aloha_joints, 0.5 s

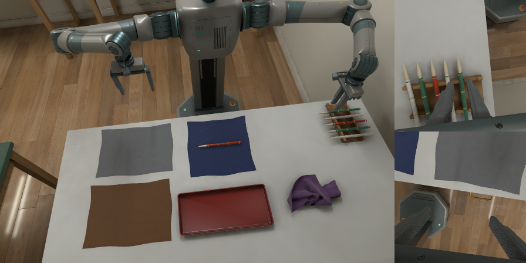R joints 120 77 -92 136 -65 103 -118, 363 -375 1073, 0 0 -100, 0 -100 0, 128. L joints 109 80 -108 105 94 -90 -66, 496 548 947, 0 -1 -100, -100 0 0, 27. Torso joints 663. Base. Camera 1136 -133 1934, -51 1 -86, 11 99 -6
[1.905, 1.400, -1.881, 1.825, 1.636, -1.566, -1.157, 0.21, 2.089, 1.340, -1.606, 2.380, -1.142, 1.801, -2.053, 1.00, 0.663, 0.000, 0.000, 0.000]

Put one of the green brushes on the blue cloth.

[1.833, 1.437, -1.890, 1.703, 1.598, -1.504, -1.314, 0.21, 2.089, 1.340, -1.606, 2.380, -1.142, 1.801, -2.053, 1.00, 0.664, 0.000, 0.000, 0.000]
